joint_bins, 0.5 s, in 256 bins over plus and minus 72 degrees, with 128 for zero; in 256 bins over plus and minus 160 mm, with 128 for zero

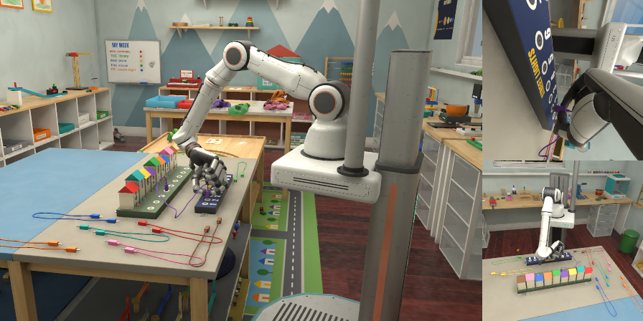R joints 3 63 86 -117 -115 -13, 445 128 809, -26 78 -56, -96 -28 5, 0, tips 24 52 154, 26 80 156, 9 62 93, -14 58 82, -31 58 75. Torso joints 576. Base. Camera -274 1303 1338, 43 -86 -28, -89 -45 2

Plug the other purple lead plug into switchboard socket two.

127 132 123 130 122 136 1 128 128 128 128 128 128 128 129 126 128 129 127 127 129 126 128 128 128 128
